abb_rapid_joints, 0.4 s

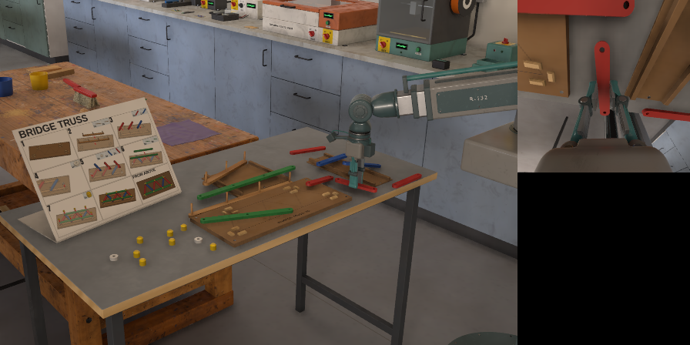R joints -36 78 16 23 0 -78 23, 443 289 31, 0 0 -100, 23 -97 0, 19. Torso joints 671. Base. Camera -703 1674 790, 70 -61 -38, -65 -76 1
MoveAbsJ [-36.4,78.2,15.6,22.9,-0.1,-78.2,23.0], vmax, fine, tool0;
g_MoveTo 18.9;
Set_torso [670.6];
Set_base [0.0,0.0,0.0];

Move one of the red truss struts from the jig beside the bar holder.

MoveAbsJ [-35.9,76.5,15.5,22.8,0.0,-76.4,23.5], vmax, fine, tool0;
g_MoveTo 0.1;
